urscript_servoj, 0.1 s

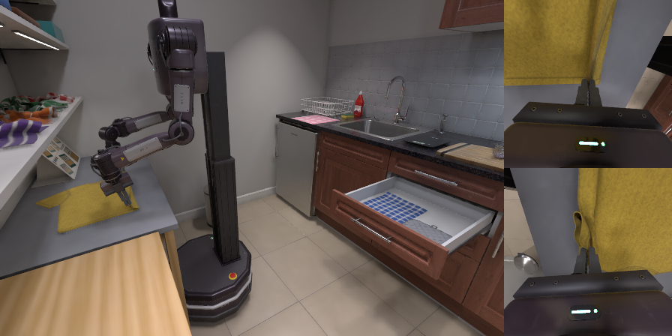R joints -10 3 2 92 -35 -86 -65, 359 -214 851, -10 -2 -100, 99 14 -10, 4. L joints 3 1 -11 73 -60 -84 -12, 350 100 824, -22 -3 -98, -97 -14 22, 2. Torso joints 930. Base. Camera 273 1154 1356, -41 -82 -39, -89 45 -2
servoj([-0.1775, 0.0486, 0.0365, 1.6006, -0.6134, -1.5087, -1.1300]) # right
rq_move(246) # right
servoj([0.0452, 0.0102, -0.1844, 1.2687, -1.0521, -1.4706, -0.2075]) # left
rq_move(250) # left
set_torso([0.930])
set_base([0.000, 0.000, 0.0000])

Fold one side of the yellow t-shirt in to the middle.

servoj([-0.0896, 0.0257, 0.0488, 1.5279, -0.6138, -1.5485, -1.1464]) # right
rq_move(251) # right
servoj([0.0918, -0.0322, -0.1192, 1.2044, -1.0786, -1.5244, -0.2324]) # left
rq_move(254) # left
